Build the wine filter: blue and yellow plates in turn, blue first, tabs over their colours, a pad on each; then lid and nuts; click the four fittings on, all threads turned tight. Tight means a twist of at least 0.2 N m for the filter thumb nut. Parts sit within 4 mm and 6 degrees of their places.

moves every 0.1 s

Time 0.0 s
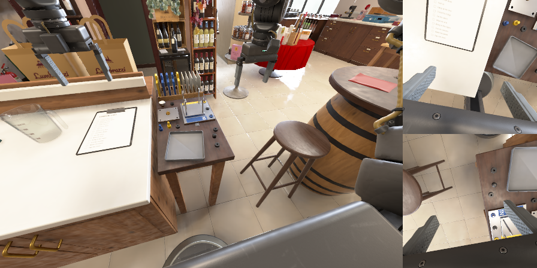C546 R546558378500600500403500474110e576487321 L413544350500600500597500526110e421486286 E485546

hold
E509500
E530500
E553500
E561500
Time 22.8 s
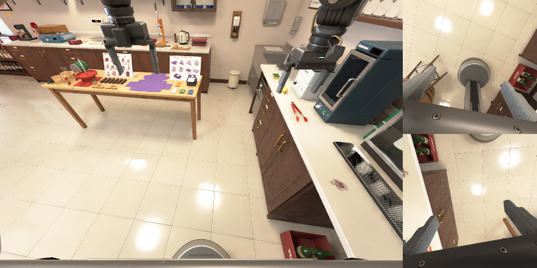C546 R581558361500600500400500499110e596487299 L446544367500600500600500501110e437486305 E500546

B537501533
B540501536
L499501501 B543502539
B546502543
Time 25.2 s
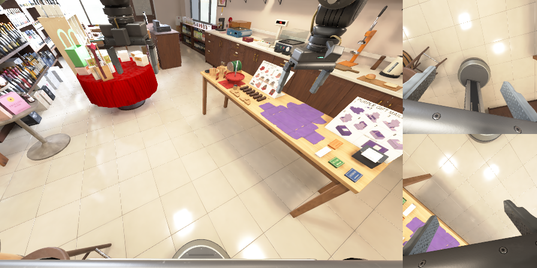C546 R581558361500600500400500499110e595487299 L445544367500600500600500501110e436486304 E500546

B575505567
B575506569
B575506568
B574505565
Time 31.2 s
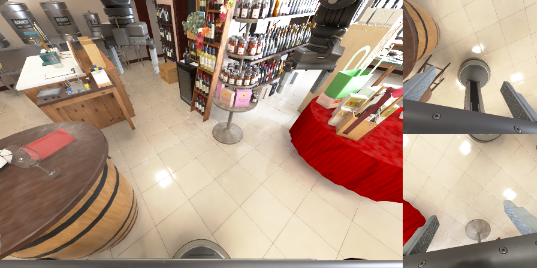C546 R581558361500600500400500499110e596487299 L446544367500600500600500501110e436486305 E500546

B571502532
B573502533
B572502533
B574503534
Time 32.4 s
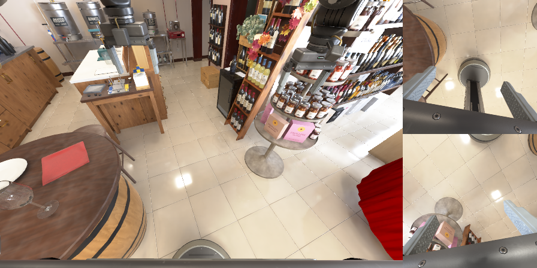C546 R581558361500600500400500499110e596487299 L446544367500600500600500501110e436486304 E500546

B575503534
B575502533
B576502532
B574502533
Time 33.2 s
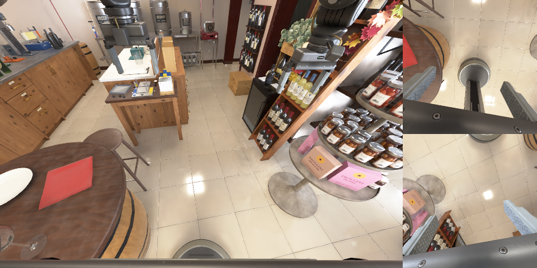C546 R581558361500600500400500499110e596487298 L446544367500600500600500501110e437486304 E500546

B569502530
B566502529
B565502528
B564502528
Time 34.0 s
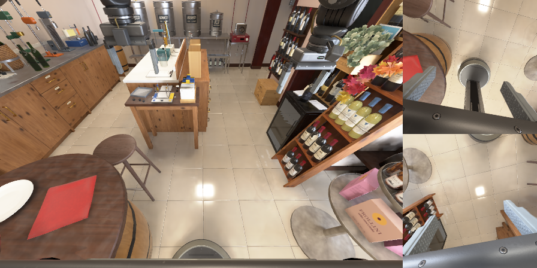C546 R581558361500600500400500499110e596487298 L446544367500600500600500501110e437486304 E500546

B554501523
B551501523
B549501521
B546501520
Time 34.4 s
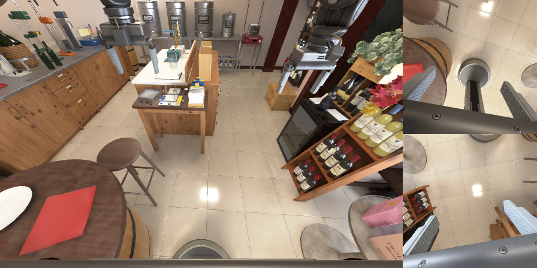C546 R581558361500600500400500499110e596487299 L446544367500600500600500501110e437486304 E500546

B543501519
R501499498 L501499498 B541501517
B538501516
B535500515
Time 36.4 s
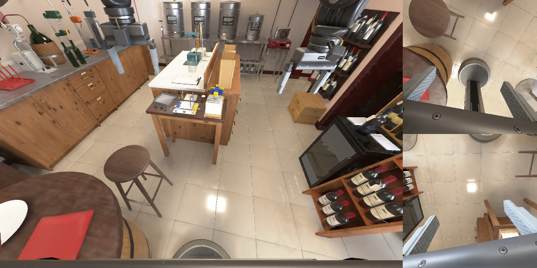C546 R582558361500600500400500499110e596487299 L446544367500600500600500501110e437486305 E500546

hold
B505500500
B512500499
B521500498
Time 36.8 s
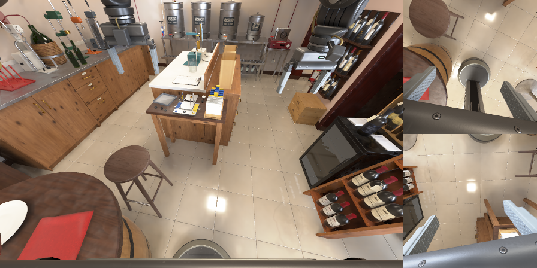C546 R582557361500600500400500499110e596488300 L446544368500600500600500501110e437486306 E500546

B529500496
B536500495
B544500495
B550500495
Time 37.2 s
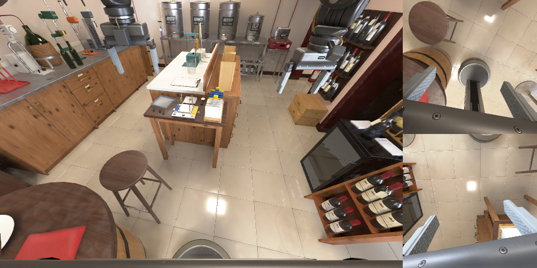C546 R582558361500600500400500499110e596487299 L446544367500600500600500501110e437486305 E500546

B556499495
B561499494
B565499496
B567500498
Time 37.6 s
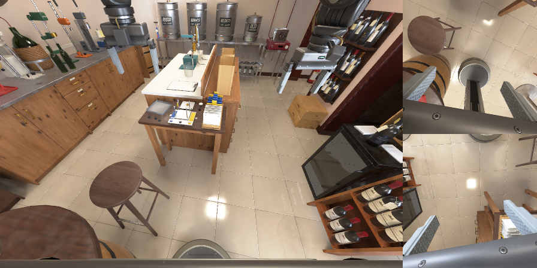C546 R582558361500600500400500499110e596487299 L446544367500600500600500501110e437486305 E500546

B569500497
B570500495
B569499494
B568499495
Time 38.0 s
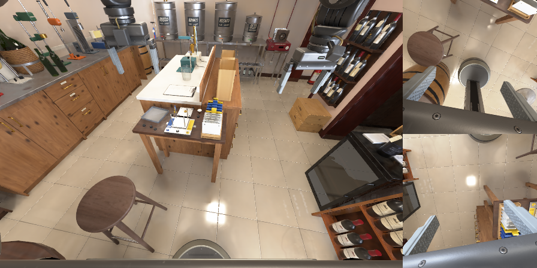C546 R582558361500600500400500499110e596487298 L446544367500600500600500501110e437486304 E500546

B566500496
B563500498
B558500496
B553500495
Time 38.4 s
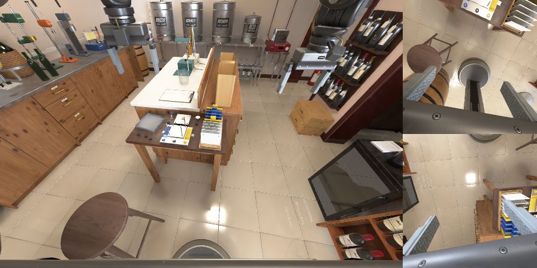C546 R582558361500600500400500499110e596487298 L446544367500600500600500501110e437486304 E500546

B547500497
B541500497
B533500497
B525500498
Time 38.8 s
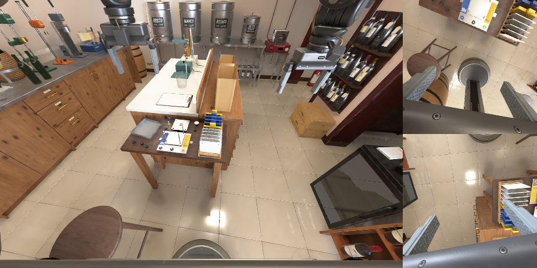C546 R582558361500600500400500499110e596487298 L446544367500600500600500501110e437486304 E500546

B517500499
B509500500
B506500501
B511500503
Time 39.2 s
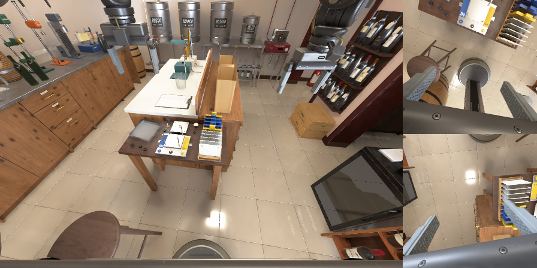C546 R582558361500600500400500499110e596487298 L446544367500600500600500501110e437486304 E500546

B521500506
B532500508
B542500510
B551500512
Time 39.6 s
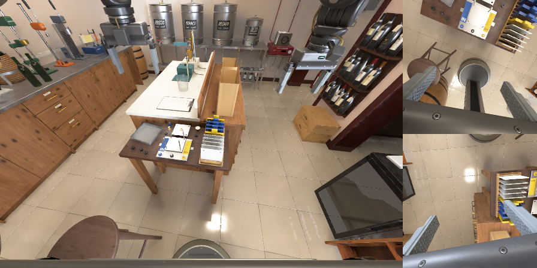C545 R582557361500600501400500499110e596488301 L446543368500600501600500501110e437486306 E500546

B556501514
B562501515
B564501514
B565501514
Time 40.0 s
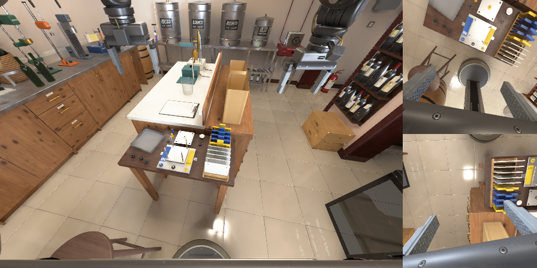C546 R582558361500600500400500499110e596487299 L446544367500600500600500501110e437486304 E500546

B566501515
B564501514
B560501513
B552500512
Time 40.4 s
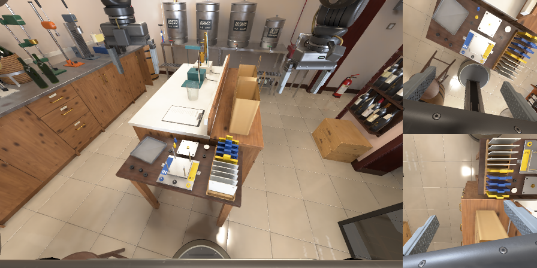C546 R582558361500600500400500499110e596487298 L446544367500600500600500501110e437486303 E500546

B545500510
B537500509
B527500508
B516500504
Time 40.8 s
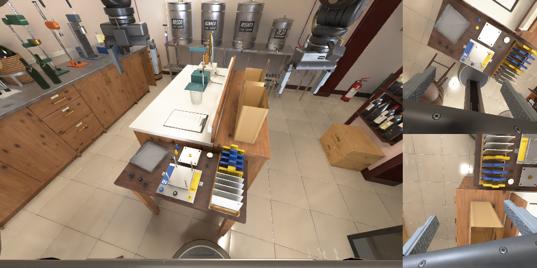C546 R582558361500600500400500499110e596487298 L446544367500600500600500501110e437486304 E500546

hold
hold
hold
hold
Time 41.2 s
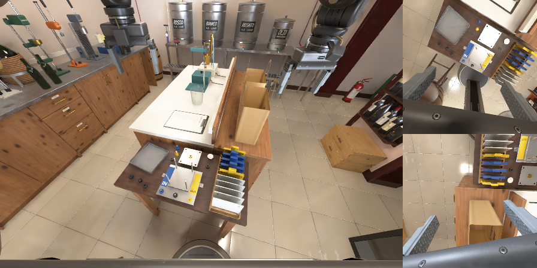C546 R582558361500600500400500499110e596487299 L446544367500600500600500501110e437486304 E500546

hold
hold
hold
L500501501
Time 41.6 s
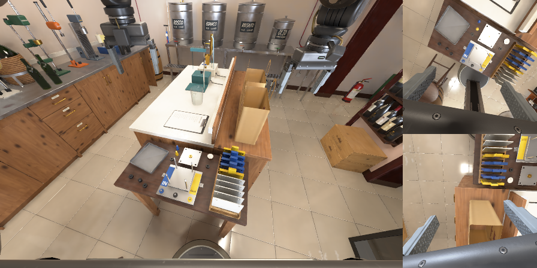C546 R582558361500600500400500499110e596487298 L446544367500600500600500501110e437486304 E500546

L501504499499502500500
L502510499498505499500
L504519501497509499500
L505528503496512498500
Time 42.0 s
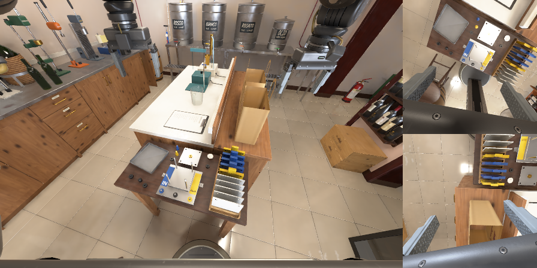C546 R582558361500600500400500499110e596487299 L447548368501600498600499495110e436488307 E500546

L508537503494515497500
L509544502493518495500
L513550500493522494500
L516556497493525492500
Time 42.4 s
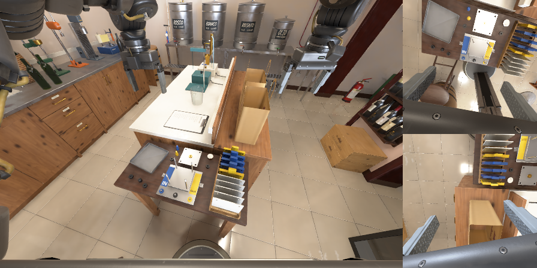C546 R582558361500600500400500499110e596487299 L450564368505599488595492471110e433495312 E500546

L520562493492527489500
L524567489492528486500
L527569484493529484500
L531571479494531481500
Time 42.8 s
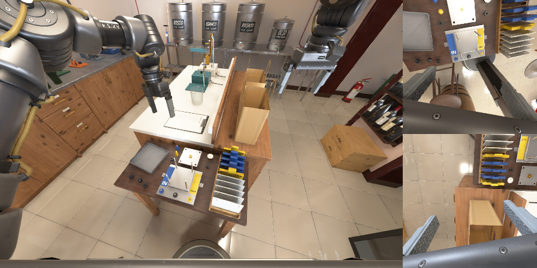C546 R582558361500600500400500499110e596487299 L459590365514596474575473440110e428510321 E500546

L536571472495532477500
L540568466496531473500
L545563460497529470500
L547557455499527467500
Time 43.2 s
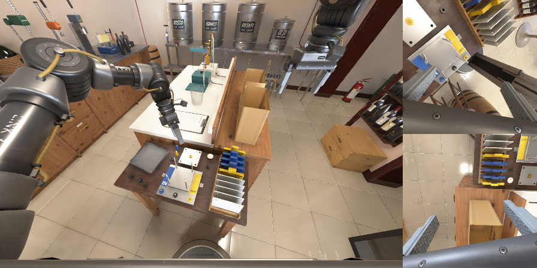C546 R582558361500600500400500499110e596487299 L475617352531586459530450419110e421531327 E500546

L550549452501524464500e476567505
L551540450503521461500e475572499
L551529449505517459500
L549518450508512457500
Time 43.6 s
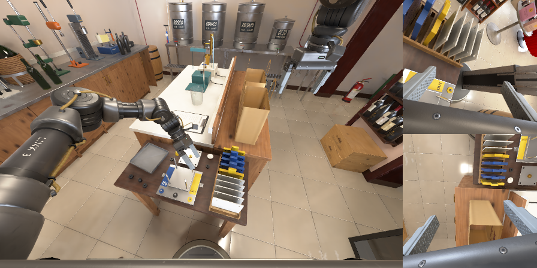C546 R582558361500600500400500499110e596487299 L495634333556565448479451415110e412557328 E500546

L547506454509507456500e472569481
L542496460511501457500e472568475
L536487467512496458500e473567469
L527479476514491460500e473562464
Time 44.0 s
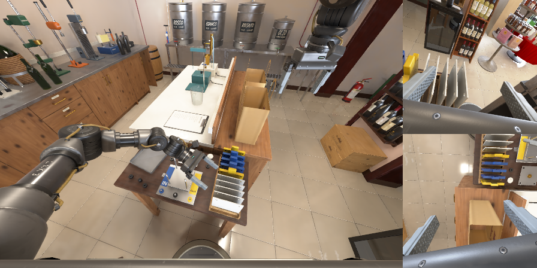C546 R582558361500600500400500499110e596487299 L512634317582532453455484412110e402583319 E500546

L519474484514486463500e474558460
L510472491515481466500e474554455
L502470499514477469500e476549452
L494471505513474473500e478545450
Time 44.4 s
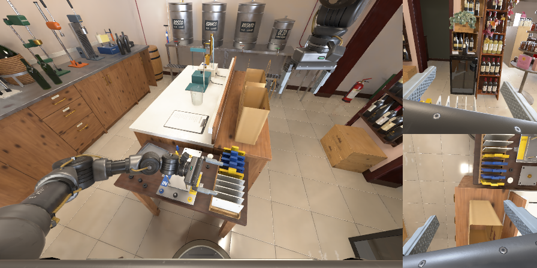C546 R582558361500600500400500499110e596488299 L517623313597497476477520405110e393604303 E500546

L488473511511470477500
L483477515509467481500
L477481518505465485500
L471488520500463488500e493530449
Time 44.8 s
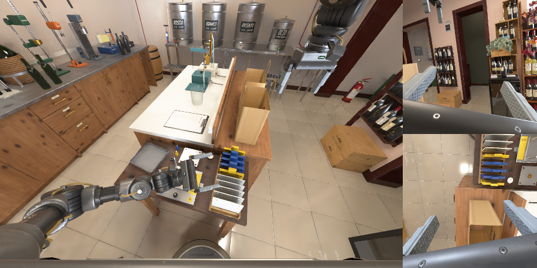C546 R582558361500600500400500499110e596487299 L511614318595472516525533409110e387618283 E500546

L466494520495464490500e497527451
L461502519492465493500e500524454
L458509516489467495500e501520456
L456515513487469496500e502517459
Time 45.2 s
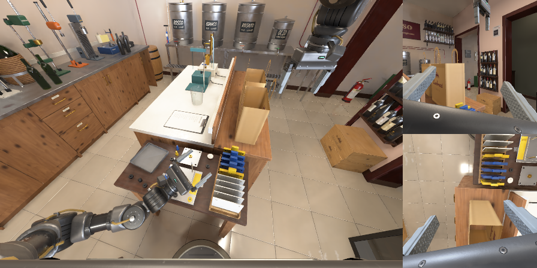C546 R582558361500600500400500499110e596487299 L496614325574468559566521428110e385627266 E500546

L455519508485472497500e503514462
L456523504485475499500e502512466
L459524500485478499500e502509469
L462524498486481499500e503507471
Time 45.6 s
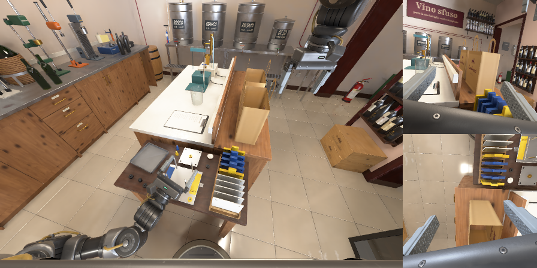C546 R582558361500600500400500499110e596487299 L479622327549481585587508452110e386632252 E500546

L466523495487484500500e503506475
L470521494488486500500e502505478
L476518493490489500500e502504483
L482514494493492500500e502502487
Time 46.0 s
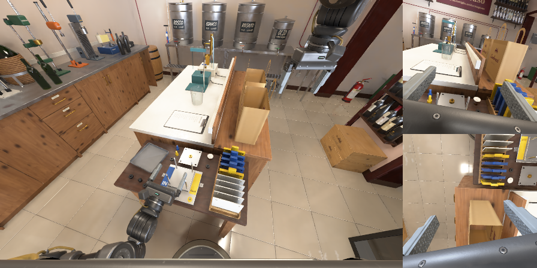C546 R582558361500600500400500499110e596487299 L467630325531495595595501469110e386633243 E500546

L487511495495494500500e502502491
L493506497497496500500
hold
L500500500
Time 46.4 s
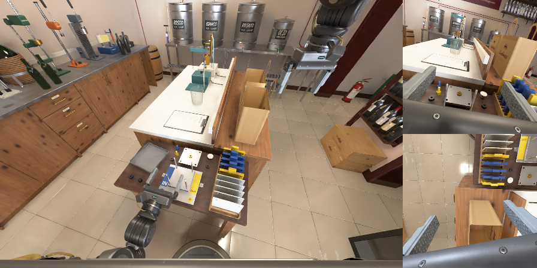C546 R582558361500600500400500499110e596487299 L464633324526500597597500474110e387634241 E500546

hold
hold
R494510497499494500460
R488522494498488500460
R480539492497480500460
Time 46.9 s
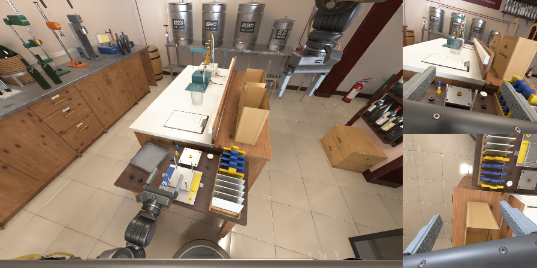C546 R580562360500600499400500492090e597489300 L464633324526500597597500474110e387634241 E500546

R475549493497476500460
R472556493497472500460
R471557493498472500470
R470558492499472501500
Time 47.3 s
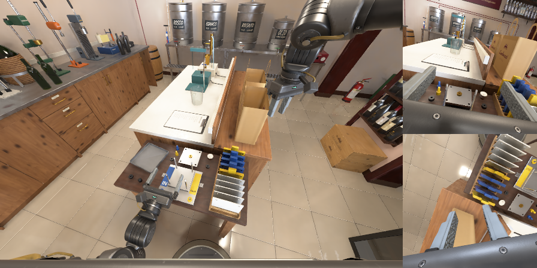C546 R569582357502600495409499458036e598497306 L464633324526500597597500474110e387634241 E500546

R470557492499472501500e499534524
R471556491500473501500e498538525
R471556492500473501500e494536523
R471557492501473502500e490532520
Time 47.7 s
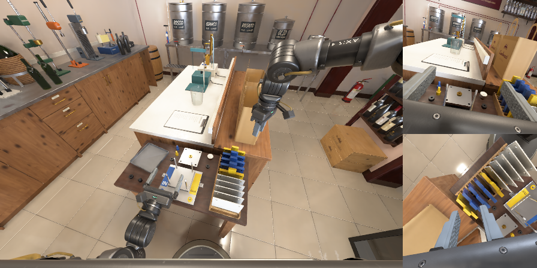C546 R558605354503600495431498428034e596511316 L464633324526500597597500474110e387634241 E500546

R470556492501474502500e488536520
R470556491502474502500e488541520
R471554492503476502500
R476546493503479502500 L500500500
